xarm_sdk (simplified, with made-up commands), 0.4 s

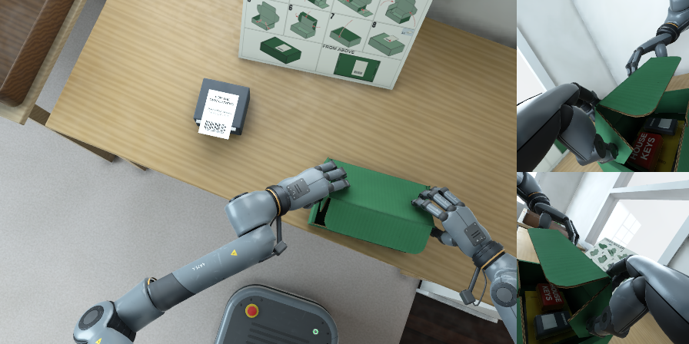R 552 -164 907, 22 49 -85, 62 60 51, 54, tips 17 12 124, 27 82 125, 6 82 124, -16 83 121. L 539 51 909, 26 -46 -85, -68 53 -50, 49, tips 17 -14 123, 27 -81 125, 6 -78 124, -15 -73 121. Base. Camera 380 167 1888, 15 5 -99, 30 -95 0
right.set_servo_cartesian([552.3, -164.3, 906.6, 149.1, -9.5, 140.1])
right.set_gripper_position(476)
right.move_thumb(17.0, 11.6, 123.7)
right.move_index(26.7, 81.6, 124.7)
right.move_middle(5.6, 82.0, 124.2)
right.move_ring(-15.8, 82.5, 120.9)
left.set_servo_cartesian([539.5, 51.3, 909.4, -149.3, -10.0, -133.8])
left.set_gripper_position(433)
left.move_thumb(16.5, -14.4, 123.4)
left.move_index(26.7, -81.2, 124.7)
left.move_middle(5.6, -78.4, 124.3)
left.move_ring(-14.9, -73.3, 121.2)
base.move(0.0, 0.0, 0.0)

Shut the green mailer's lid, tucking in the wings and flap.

right.set_servo_cartesian([553.2, -163.9, 906.1, 149.1, -9.6, 140.1])
right.set_gripper_position(468)
right.move_thumb(16.9, 11.8, 123.8)
right.move_index(26.6, 81.8, 124.8)
right.move_middle(5.6, 82.4, 124.3)
right.move_ring(-15.9, 82.4, 120.9)
left.set_servo_cartesian([539.6, 52.8, 906.3, -149.8, -10.0, -133.8])
left.set_gripper_position(477)
left.move_thumb(16.6, -11.5, 123.5)
left.move_index(26.7, -82.1, 124.7)
left.move_middle(5.6, -81.9, 124.3)
left.move_ring(-15.9, -82.3, 121.2)
